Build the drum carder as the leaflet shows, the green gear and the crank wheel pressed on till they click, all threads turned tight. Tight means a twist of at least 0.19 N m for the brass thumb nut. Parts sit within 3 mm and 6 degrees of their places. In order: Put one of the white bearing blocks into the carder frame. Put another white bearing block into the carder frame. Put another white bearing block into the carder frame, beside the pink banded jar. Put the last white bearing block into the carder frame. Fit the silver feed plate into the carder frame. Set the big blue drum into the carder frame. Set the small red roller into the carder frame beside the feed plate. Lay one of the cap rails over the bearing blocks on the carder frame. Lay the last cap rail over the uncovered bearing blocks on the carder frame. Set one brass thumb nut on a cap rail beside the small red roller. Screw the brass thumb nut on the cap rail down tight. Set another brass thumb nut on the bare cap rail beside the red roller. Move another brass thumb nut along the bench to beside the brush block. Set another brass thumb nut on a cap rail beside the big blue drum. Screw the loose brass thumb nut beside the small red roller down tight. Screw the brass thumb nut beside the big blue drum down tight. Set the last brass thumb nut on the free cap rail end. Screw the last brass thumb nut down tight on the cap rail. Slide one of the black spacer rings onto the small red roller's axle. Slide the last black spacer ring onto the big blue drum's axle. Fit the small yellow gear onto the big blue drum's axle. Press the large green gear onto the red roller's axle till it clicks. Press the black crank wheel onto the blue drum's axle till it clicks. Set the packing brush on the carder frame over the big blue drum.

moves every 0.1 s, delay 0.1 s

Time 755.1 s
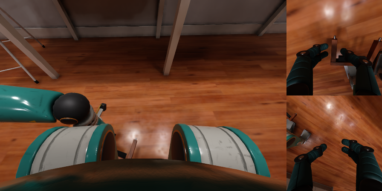C557 R580516308500600499576501565038t500472645i512527647m488527647e611403268 L456619278500600495595499470031t500525646i512477647m488477647e392524272 E500557

L500510500
hold
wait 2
L500500500t500494500i500506500m500505500
hold
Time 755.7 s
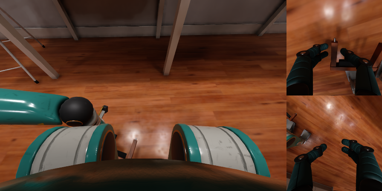C557 R580516308500600499576501565038t500472645i512527647m488527647e611403268 L456622278500600495595499470030t500524646i512477647m488477647e393525271 E500557

hold
Lt500494500i500506500m500505500
Lt500495500i500506500m500505500
Lt500495500i500506500m500505500
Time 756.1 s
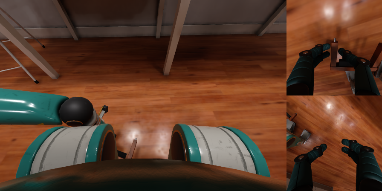C557 R580516308500600499576501565038t500472645i512527647m488527647e611403268 L456622278500600495595499470017t500517646i512484647m488482647e393525271 E500557

Li500506500m500505500
Lt500500499i500501499m500505500
Lt500492497i500507497m500505498
Lt500479490i500516493m500513494
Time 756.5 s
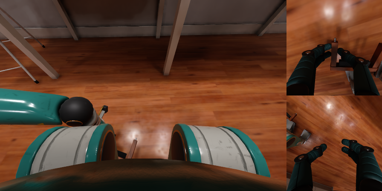C557 R580516308500600499576501565038t500472645i512527647m488527647e611403268 L456622278500600495595499470014t500517646i512486647m488486647e393525271 E500557

Lt500469482i500524488m500521489
Lt500467480i500526487m500524488
hold
Lt500469481
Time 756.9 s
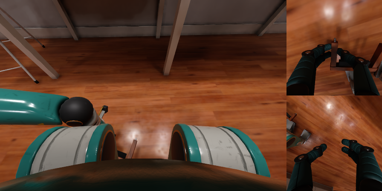C557 R580516308500600499576501565038t500472645i512527647m488527647e611403268 L456622278500600495595499470010t500514645i512487646m488487646e393525271 E500557

hold
hold
L500494500
L499489501
L495486504
